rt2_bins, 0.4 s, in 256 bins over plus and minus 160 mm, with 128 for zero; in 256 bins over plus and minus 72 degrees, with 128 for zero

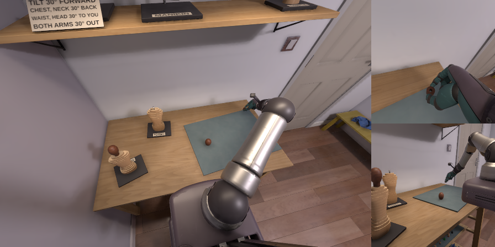R 633 -454 68, 30 34 -89, 75 -66 0, 8, tips 15 30 124, 16 63 126, 7 44 65, -10 41 59, -21 41 53. Base. Camera 17 135 806, 61 -13 -79, -21 -98 0

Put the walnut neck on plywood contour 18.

0 127 191 166 128 128 128 255 128 128 128 128 128 128 128 128 128 128 128 128 128 128 128 128 128 128
